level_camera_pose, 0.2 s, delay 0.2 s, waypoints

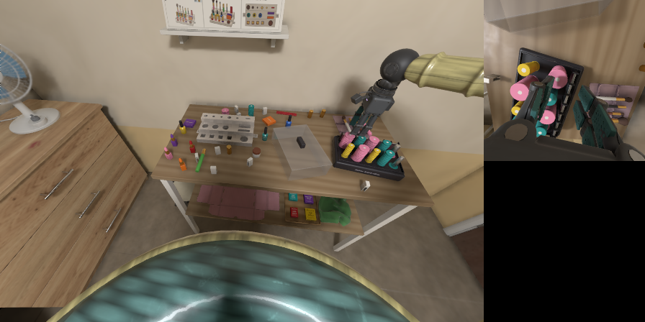R 461 447 547, 1 100 3, 29 -4 96, 46. Camera 582, 0 77 64, 100 0 0
R615612387501600503529496596046

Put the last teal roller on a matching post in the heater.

R594611399502600509529491595046
